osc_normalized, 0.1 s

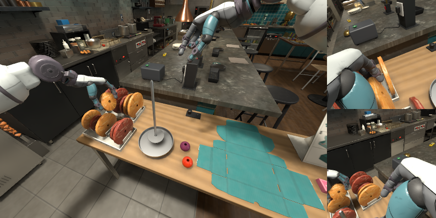R 666 -30 503, -24 52 -82, 90 43 0, 31, tips 21 23 153, 22 93 154, 9 54 93. L 673 349 257, -6 -28 -96, -96 27 -2, 85, tips 21 -5 154, 30 -106 155, 6 -116 155. Base. Head 6 41. Camera 222 9 624, 75 8 -66, 10 -99 0

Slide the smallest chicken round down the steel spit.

[0.000, 0.000, 0.000, 0.000, 0.000, 0.000, 0.48, 0.000, 0.000, 0.000, 0.000, 0.000, 0.000, 0.000, 0.000, 0.000, 0.037, -0.045, 0.143, -0.087, 0.012, 0.036, -0.19, 0.000, 0.000, 0.000, 0.000, 0.000, 0.000, 0.000, 0.000, 0.000, 0.000, 0.000, 0.000, 0.000, 0.000]
